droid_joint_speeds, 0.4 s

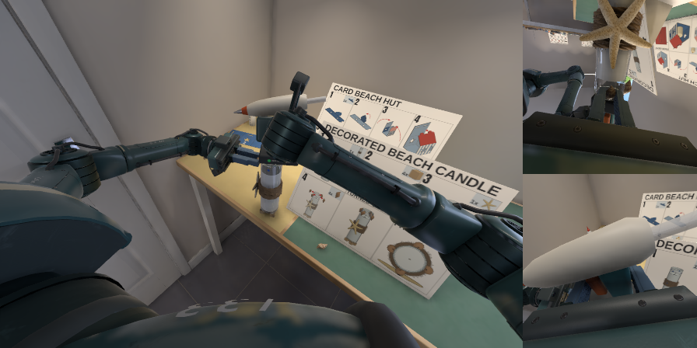R joints 70 -7 -73 90 10 -81 -116, 529 183 306, 84 32 -43, 36 -93 2, 56. L joints 52 57 -69 68 -10 77 65, 497 244 203, 8 -100 0, 99 8 12, 15. Torso joints 474. Base. Camera 104 36 566, 65 32 -69, 44 -90 0

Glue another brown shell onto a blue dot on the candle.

[0.02, 0.00, 0.02, 0.02, 0.02, -0.02, -0.01, 0.51, 0.00, 0.00, 0.00, 0.00, 0.00, 0.00, 0.00, 0.90, 0.000, 0.000, 0.000, 0.000]
